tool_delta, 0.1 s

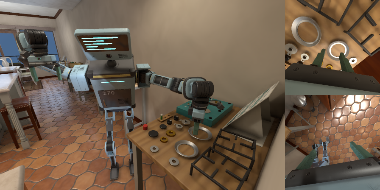R -521 148 683, 0 100 0, -99 0 -13, 110. L 253 383 525, -1 100 1, -43 0 -90, 46. Base. Camera 1343, -1 35 94, 100 2 0

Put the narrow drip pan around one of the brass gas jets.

R498500499500500500500 L499499499500500500500 B485505462
